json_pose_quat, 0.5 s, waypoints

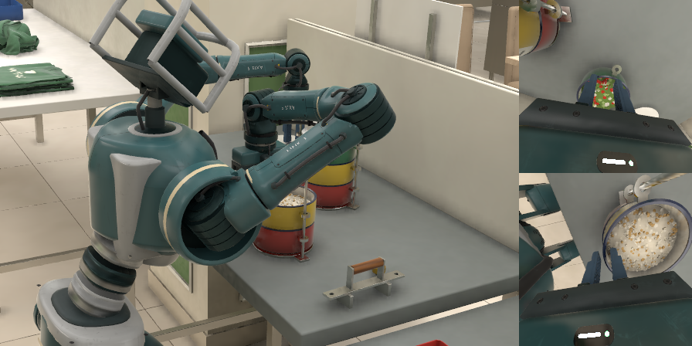R 254 -14 935, 1 0 -100, 100 2 1, 19. L 552 349 921, 0 1 -100, -28 96 1, 30. Base. Camera -504 -1372 1584, 45 82 -35, 88 -48 3
{"right": {"position": [0.254, -0.014, 0.935], "rotation": [0.005, 0.699, 0.715, 0.005], "gripper": 0.019}, "left": {"position": [0.552, 0.349, 0.921], "rotation": [0.001, -0.141, 0.990, 0.004], "gripper": 0.030}, "base": [0.000, 0.000, 0.000]}

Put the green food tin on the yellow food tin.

{"right": {"position": [0.254, -0.014, 0.953], "rotation": [0.006, 0.703, 0.711, 0.002], "gripper": 0.021}, "left": {"position": [0.566, 0.342, 0.919], "rotation": [0.001, -0.126, 0.992, 0.004]}}
